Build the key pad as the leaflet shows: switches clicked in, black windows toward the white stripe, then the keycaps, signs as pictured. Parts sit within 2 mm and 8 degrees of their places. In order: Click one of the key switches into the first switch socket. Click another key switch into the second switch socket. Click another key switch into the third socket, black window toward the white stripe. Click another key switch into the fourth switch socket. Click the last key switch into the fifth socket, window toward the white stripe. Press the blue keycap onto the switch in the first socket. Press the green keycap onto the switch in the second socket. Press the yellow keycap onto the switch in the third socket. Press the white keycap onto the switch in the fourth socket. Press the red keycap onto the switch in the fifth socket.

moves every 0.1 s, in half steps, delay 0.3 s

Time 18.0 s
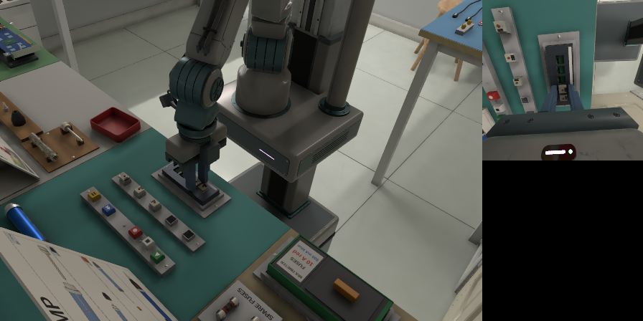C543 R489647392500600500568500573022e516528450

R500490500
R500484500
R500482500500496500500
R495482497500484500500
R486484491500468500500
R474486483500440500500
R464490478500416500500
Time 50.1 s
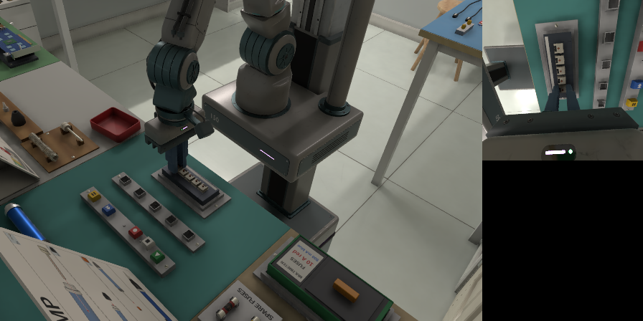C543 R478646402500600500432500427013e504527461

hold
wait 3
R500496500
R500492500
R500486500
R497482500500500500504
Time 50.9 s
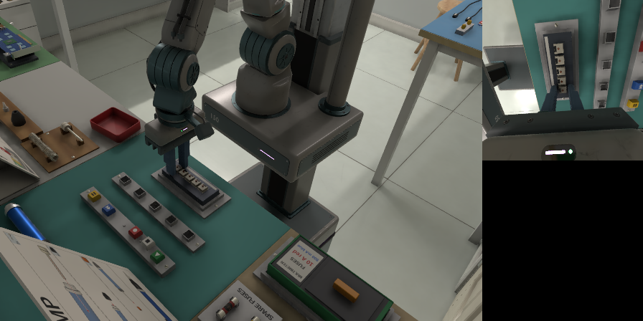C543 R478647402500600500432500427022e504527460

R488478489
R474476477
R453480456
R434486438
R425494428500498500500
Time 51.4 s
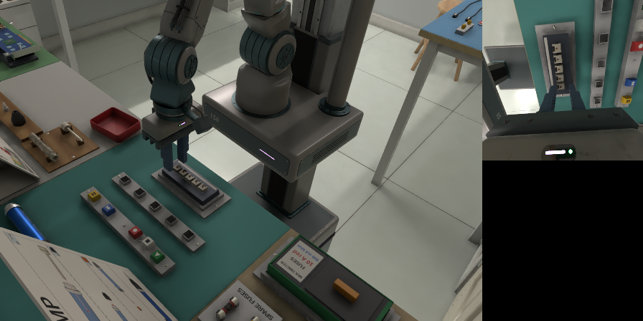C543 R476642400499600500432499427026e505526462

R424500426
R425506428500498500500
R426510432
R441518445
R461522462
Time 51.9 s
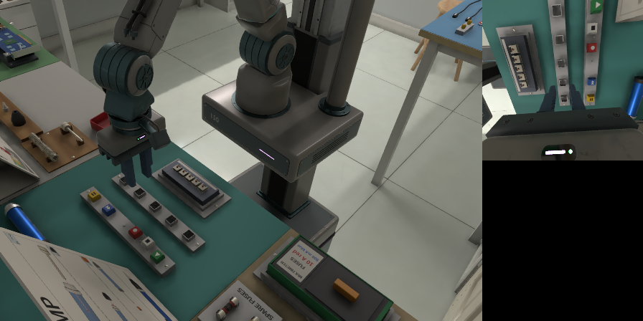C543 R460640384500600500432500426026e495532452

R483522481
R495516494
R499508501
hold
R500502500
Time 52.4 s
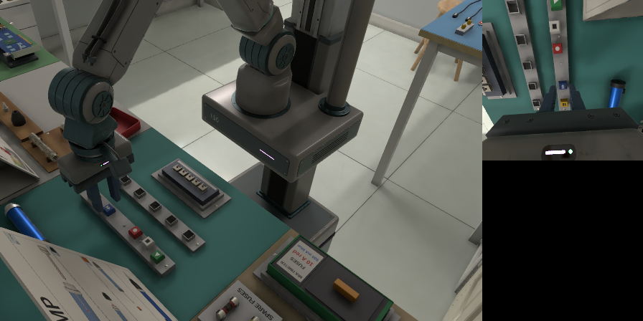C543 R449645374500600500433500426026e485542442

hold
hold
R500508500500502500500
R500514500
R500518500500502500500
R500516500
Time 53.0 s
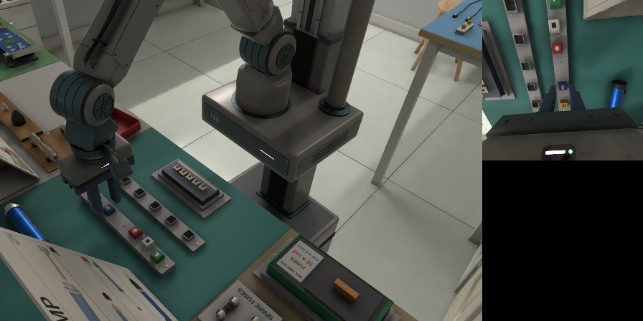C543 R449646374500600500433500426026e484542442

R500512500
hold
R500502500
R500500500500500500494
hold
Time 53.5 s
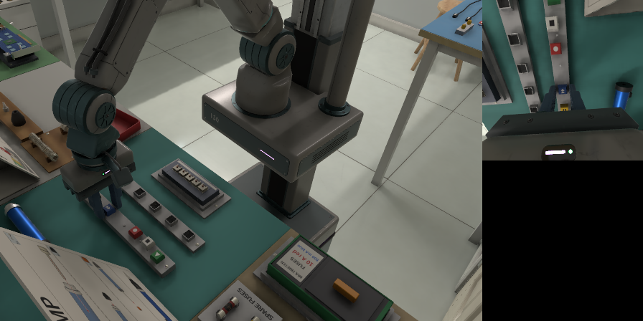C543 R449650374500600500432500427026e483543440

R500500500500500500494
hold
R499500501500500500494
hold
hold
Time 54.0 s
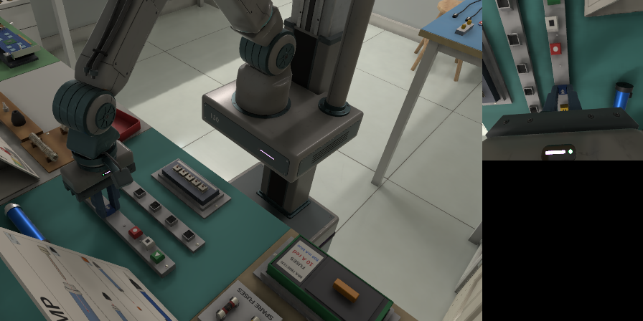C543 R449650374500600500432500427017e483543440

hold
R500498500500500500490
R500496500
R500492500
R500490500
R500486500
R504480502
R518472505
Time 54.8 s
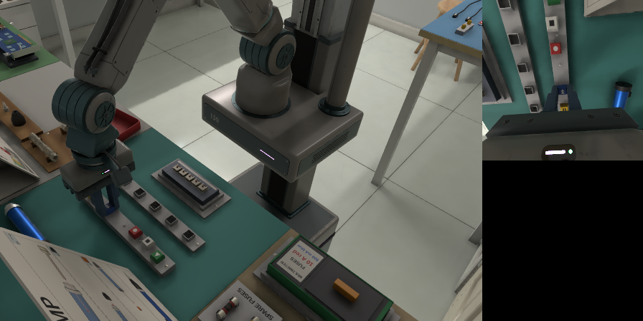C543 R449649374500600500432500427017e483543440

R538468512
R569468524
R597474534
R614480538
R614488538
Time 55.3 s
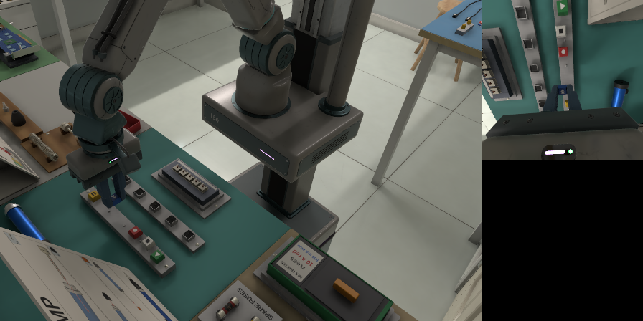C543 R454643375500600500432500427017e487540443

R614494538
R608500538
R586506531
R558512520
R526512509
